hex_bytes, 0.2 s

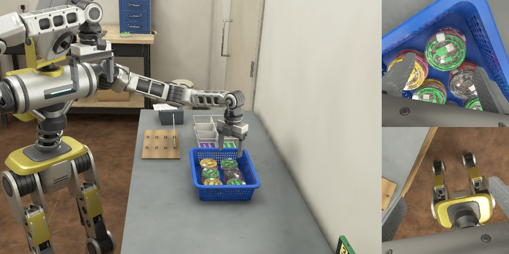R -283 385 1168, 0 100 0, -69 0 -72, 110. L 177 706 1361, 0 100 0, 77 0 -63, 77. Base. Camera 805, 1 41 91, 100 -4 0

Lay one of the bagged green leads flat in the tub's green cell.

80080080080080080000080C7F78E67FA81C7FC4D1800800800
